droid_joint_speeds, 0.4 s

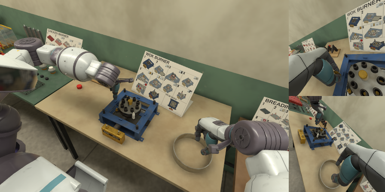R joints 145 102 -101 130 99 -67 -6, 501 -427 242, 0 0 -100, 82 57 0, 20, tips 22 30 153, 23 86 155, 9 54 93. L joints 118 35 -88 126 57 -114 123, 629 73 159, 1 0 -100, -77 -64 -1, 1, tips 22 -42 153, 25 -71 155, 9 -56 79. Torso joints 390. Base. Camera 102 -351 768, 67 30 -68, 46 -88 6

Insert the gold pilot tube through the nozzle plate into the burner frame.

[0.01, -0.01, 0.02, 0.00, 0.01, -0.02, 0.01, 0.84, 0.000, 0.000, 0.000, 0.000, 0.000, 0.000, 0.000, 0.000, 0.000, 0.32, -0.18, -0.42, 0.03, 0.22, 0.21, 0.40, 1.00, 0.000, 0.000, 0.000, 0.000, 0.000, 0.000, 0.000, 0.000, 0.000, -0.010, 0.000, 0.000, 0.000]
